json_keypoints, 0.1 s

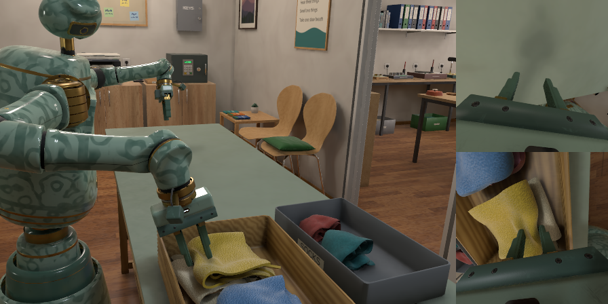R 328 -591 62, 27 -4 -96, -96 4 -27, 29. L 465 438 130, 0 -40 -91, -1 -91 40, 50. Base. Camera 148 -1268 469, 32 91 -28, 95 -32 2
{"right": {"points": [295.5, -585.8, 177.5, 351.5, -591.6, 68.8, 304.5, -589.7, 55.5]}, "left": {"points": [465.7, 486.2, 239.7, 464.9, 405.5, 144.2, 465.5, 469.8, 115.7]}, "base": [0.0, 0.0, 0.000]}

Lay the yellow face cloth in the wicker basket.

{"right": {"points": [297.3, -585.6, 185.5, 353.5, -591.6, 76.6, 303.5, -589.7, 63.0]}, "left": {"points": [465.9, 486.4, 239.5, 465.1, 405.7, 144.0, 465.7, 470.0, 115.6]}}
